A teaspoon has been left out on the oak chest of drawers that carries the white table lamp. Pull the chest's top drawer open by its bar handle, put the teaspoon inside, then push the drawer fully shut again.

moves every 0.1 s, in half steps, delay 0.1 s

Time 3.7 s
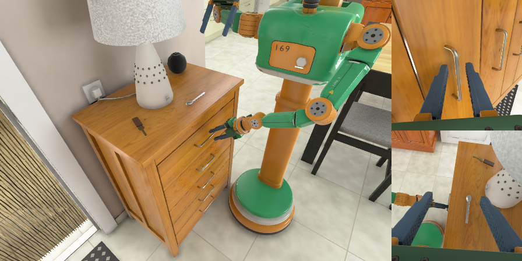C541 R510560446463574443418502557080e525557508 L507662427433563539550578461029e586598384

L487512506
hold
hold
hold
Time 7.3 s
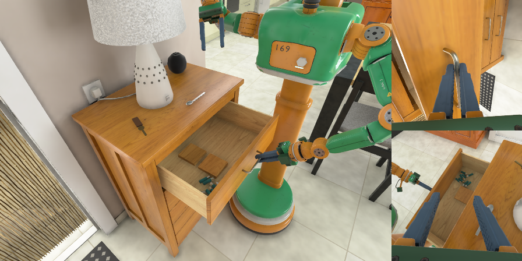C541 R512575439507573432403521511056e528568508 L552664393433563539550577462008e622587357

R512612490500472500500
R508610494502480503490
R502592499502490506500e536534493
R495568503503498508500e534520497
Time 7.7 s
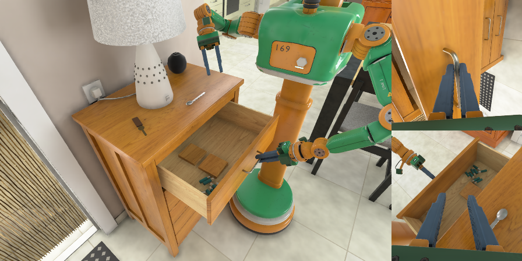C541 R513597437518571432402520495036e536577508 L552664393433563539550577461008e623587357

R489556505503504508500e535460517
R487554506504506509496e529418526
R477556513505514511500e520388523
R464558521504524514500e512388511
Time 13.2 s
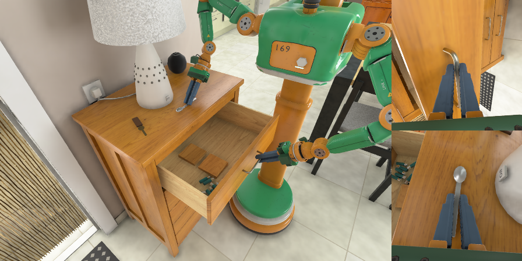C541 R484624434461573444418500557009e508536493 L552664393433563539550578462008e623587357

R502486499501496502500
R502474499500490500500
R503462498500486500500
R504460499500486500500
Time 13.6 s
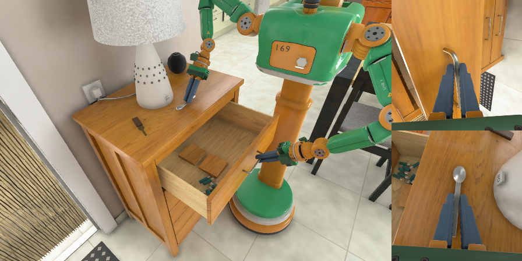C541 R485620434464573442415500552009e512532494 L552664393433563539550578462008e623587357

R503474501
hold
hold
hold
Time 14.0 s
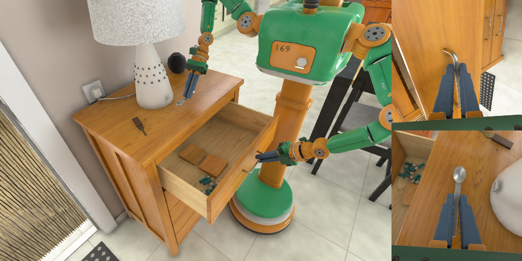C541 R485616434466573440413500549009e516530496 L552664393433563539550578462008e623587357

hold
hold
R503500501
R504500502
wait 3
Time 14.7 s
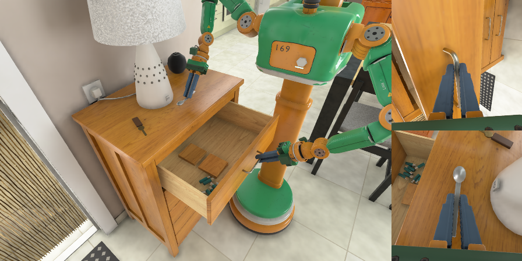C541 R485616435466573440413500549009e516530496 L552664393433563539550578462008e623587357

R508498483494500494500
R514498467485502488500
R516498456480502484500
R519498452476504482500
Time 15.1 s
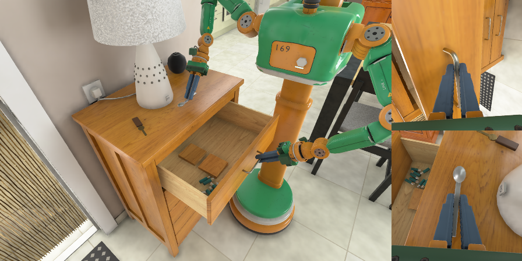C541 R487616429471570435414510550009e515534497 L552664393433563539550578461008e623587357

R522496442473506482500
R526496437471506478500
R528498434470506477500
R530498432472508475500
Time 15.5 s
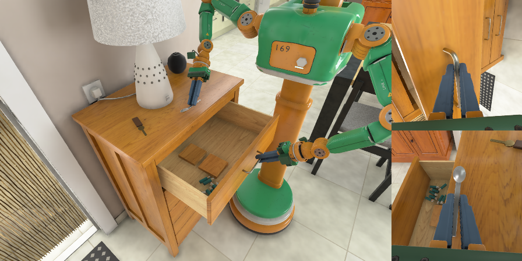C541 R491616417478560423419533549009e510544498 L552664393433563539550577461008e623587357

R530498432472510475500
R533500433474512474500
R534504432475514473500
R535506434480518473500
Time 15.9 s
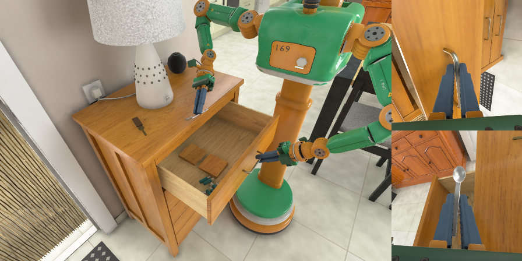C541 R497616402481548414432557547009e503555493 L552664393433563539550577461008e623587357

R537512437484520472500
R541518442490524473500
R541526454497526473500
R540534466508528476500
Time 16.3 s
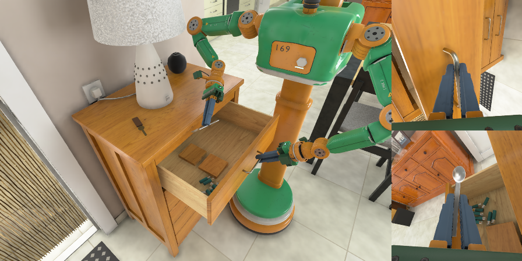C541 R505619390476546414454572552009e496569480 L552664393433563539550577461008e623587357

R538538482517526479500
R537542495524526482500
R533544507528524484500
R530544516530522487500
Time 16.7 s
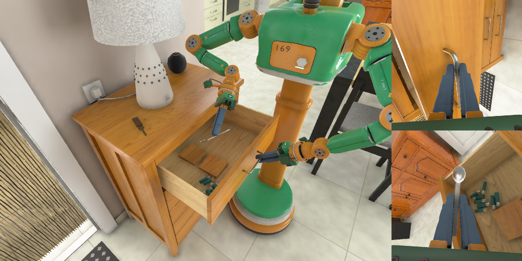C541 R512628389468562428474567569009e496580466 L552664393433563539550577461008e623587357

R525544524532518491500e509528441
R524546530533518492500
R523546535534518494500
R521546539536518496500
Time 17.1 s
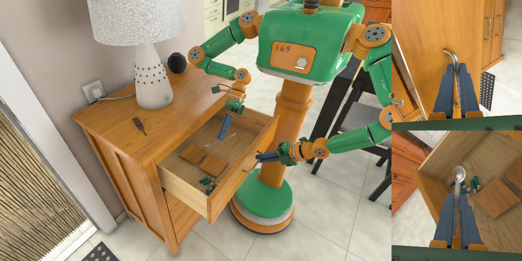C541 R517638394464578449488550586009e498587455 L552664393433563539550578461008e623587357

R520548544536516496500
R519552550537514497500
R516556554538514499500
R517558558536514500500
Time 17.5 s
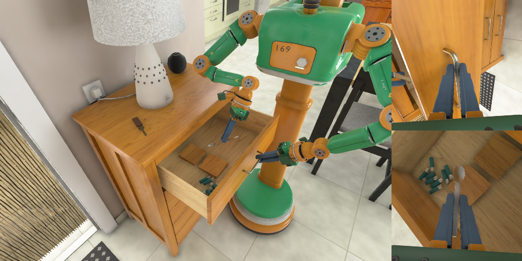C541 R520649404460589476498525597009e503592449 L552664393433563539550578461008e623587357

R516560561534510504500
R514562561530508506500
R510552548522506505500
R506536534514502503500
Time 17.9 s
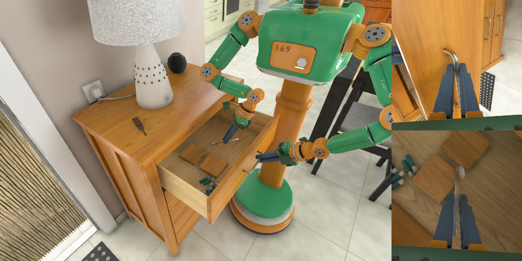C541 R523662416456590498504504600009e509598447 L552664393433563539550578462008e623587357

R503518519507500503500
hold
hold
R500500500
R501504502
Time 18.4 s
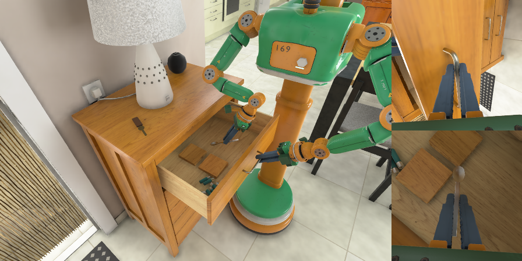C541 R523664418455589501504501600009e511599447 L552664393433563539550578462008e623587357

R499514510501498504500
R498528518501496509500
R498542526502494511500
R500548529502494511500
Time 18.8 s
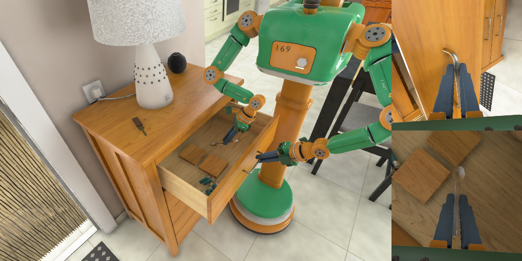C541 R522668420451587501503501600009e513601448 L552664393433563539550578462008e623587357

R499546524501496509500
R501540516500496507500
R501534509
R501526504
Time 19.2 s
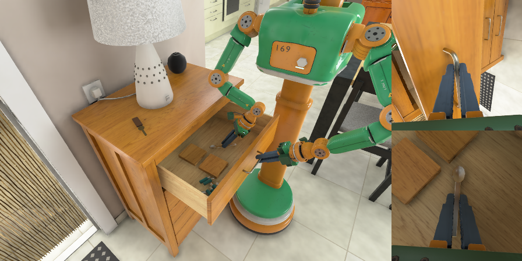C541 R522678425445584500499500600009e518604449 L552664392433563539550578462008e623587357

R501518504
R501514502499500498515
R501508502
hold
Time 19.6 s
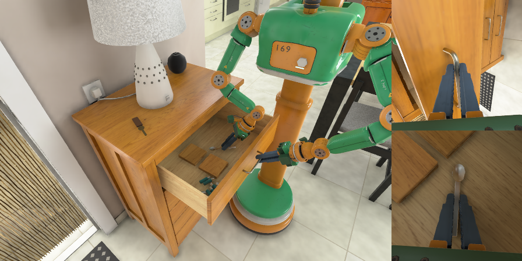C541 R522682425445584500499500600023e519605449 L552664392433563539550578462008e623587357

hold
hold
hold
R500496500
R500488500
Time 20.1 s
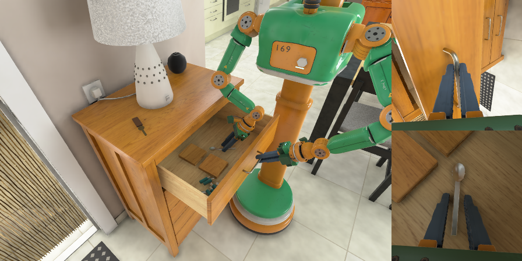C541 R522681425446584500499500600024e519605449 L552664392433563539550578462008e623587357

R500478500
R500464500
R501456502
R499470503
